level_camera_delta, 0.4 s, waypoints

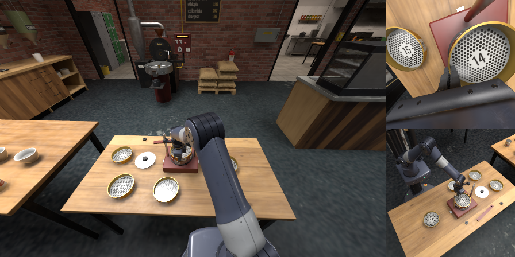R -85 684 510, 0 100 -1, 3 1 100, 3. Base. Camera 814, 0 64 77, 100 0 0

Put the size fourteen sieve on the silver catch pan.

R501502500500500500497
